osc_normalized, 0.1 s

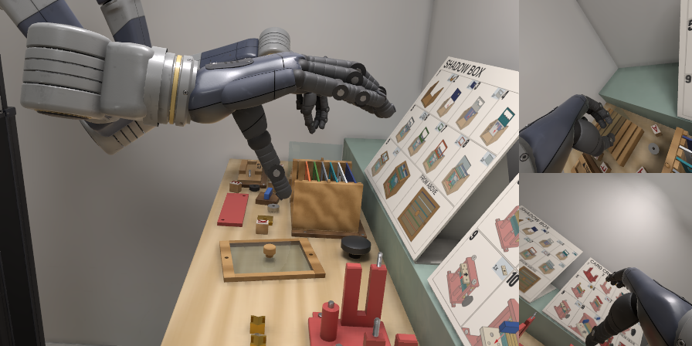R 528 -404 293, 70 12 -71, 70 12 71, 96, tips 15 -12 123, 21 106 124, 4 106 125, -13 107 122, -28 104 102. L 564 264 169, 16 13 -98, -51 -84 -19, 16, tips 15 -32 124, 24 -62 125, 6 -62 126, -10 -41 66, -21 -39 59. Base. Camera 484 -836 406, -4 95 -31, 100 6 3

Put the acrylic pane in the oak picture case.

[0.000, 0.000, 0.000, 0.000, 0.000, 0.000, -1.00, 0.000, 0.000, 0.000, 0.000, 0.000, 0.000, 0.000, 0.000, 0.000, 0.000, 0.000, 0.000, 0.000, 0.000, 0.000, 0.012, 0.090, -0.012, -0.012, 0.021, 0.112, 0.67, 0.000, 0.000, 0.000, 0.000, 0.000, 0.000, 0.000, 0.000, 0.000, 0.000, 0.000, 0.000, 0.000, 0.000, 0.000, 0.000, 0.000, 0.000]
